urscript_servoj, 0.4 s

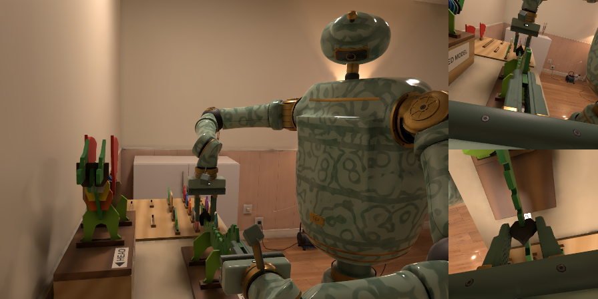R joints 90 51 -103 120 -131 91 -36, 399 -211 103, 0 0 -100, 98 -17 0, 35. L joints 37 35 -35 73 -75 101 -127, 462 144 160, -17 -98 1, -98 17 0, 6. Torso joints 331. Base. Camera 745 693 428, -40 -91 -12, -92 40 4
servoj([1.5701, 0.8866, -1.8013, 2.0906, -2.2788, 1.5816, -0.6217]) # right
rq_move(174) # right
servoj([0.6537, 0.6172, -0.6144, 1.2710, -1.3160, 1.7643, -2.2107]) # left
rq_move(242) # left
set_torso([0.331])
set_base([0.000, 0.000, 0.0000])

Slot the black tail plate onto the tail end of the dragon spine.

servoj([1.5437, 0.8771, -1.8095, 2.0750, -2.2975, 1.5590, -0.6105]) # right
rq_move(253) # right
servoj([0.6551, 0.6169, -0.6146, 1.2695, -1.3171, 1.7640, -2.2106]) # left
rq_move(255) # left
set_base([0.000, 0.000, -0.0004])
